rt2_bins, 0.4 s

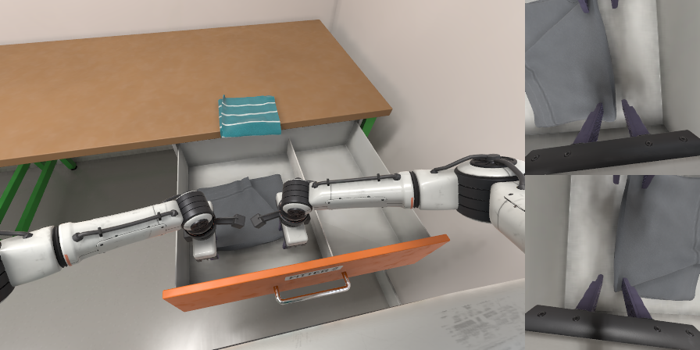R 413 -137 644, 10 0 -99, 99 -2 10, 44. L 423 71 645, 10 0 -100, -99 2 -10, 44. Base. Head -11 53. Camera 143 -15 1321, 59 -12 -80, -20 -98 0

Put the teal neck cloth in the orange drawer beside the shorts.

0 119 128 135 128 147 128 168 118 128 135 129 145 128 168 128 128 128 128 128
